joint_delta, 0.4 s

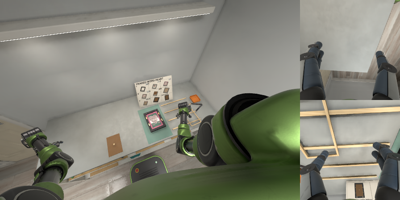R joints 34 5 75 -35 -58 -112, 428 -505 72, 4 2 -100, -5 100 2, 109, tips 0 -63 146, 12 63 146, -12 63 146. L joints 41 33 50 -27 -113 -45, 442 593 165, 0 0 -100, -100 0 0, 126, tips 0 75 145, 12 -74 147, -12 -74 147. Torso joints 845. Base. Head -20 55. Camera 102 -24 1018, 54 -20 -82, -34 -94 0

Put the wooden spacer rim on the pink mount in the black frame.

R616584380513582404501t500500500i500500500m500500500 B500500500
